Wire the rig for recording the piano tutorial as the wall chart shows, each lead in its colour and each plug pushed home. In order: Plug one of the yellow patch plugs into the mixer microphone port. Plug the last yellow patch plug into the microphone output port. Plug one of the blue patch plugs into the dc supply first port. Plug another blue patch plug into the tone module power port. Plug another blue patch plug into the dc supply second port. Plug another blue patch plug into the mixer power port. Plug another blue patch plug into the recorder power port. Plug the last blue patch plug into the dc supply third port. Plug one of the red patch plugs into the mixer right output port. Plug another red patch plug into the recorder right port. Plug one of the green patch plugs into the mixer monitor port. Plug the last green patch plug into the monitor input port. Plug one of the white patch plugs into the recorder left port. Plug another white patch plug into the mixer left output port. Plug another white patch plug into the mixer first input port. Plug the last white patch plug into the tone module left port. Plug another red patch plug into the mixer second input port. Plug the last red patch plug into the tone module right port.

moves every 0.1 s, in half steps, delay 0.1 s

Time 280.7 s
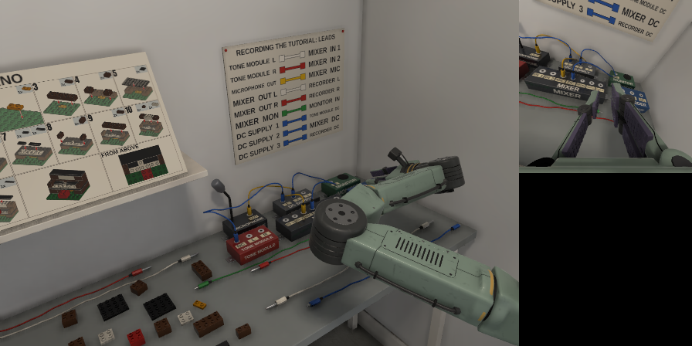C526 R580630498458547578576471558020e530601397

R605518492481474453500e561516591
R593524491479464452500e569498583
R583526494478458454500e568466566
R572524494477456456500e562456548
R573526492476450453500e562464543
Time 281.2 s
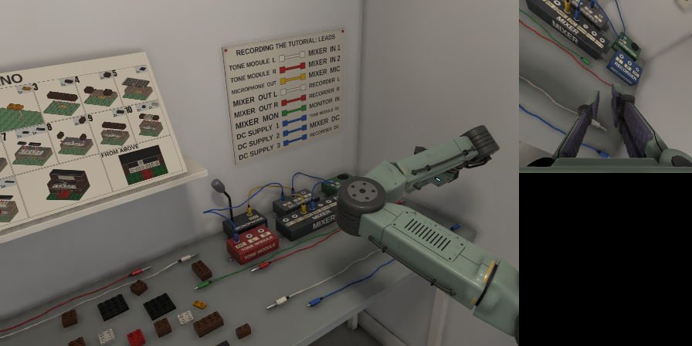C526 R605635496465575556540458582020e546602417

R573532492474448452500e556492543
R573534492474448452500e546498535
R573538492475450451500e537516531
R570536493476452453500e529536529
R565538495479454457500e520550526
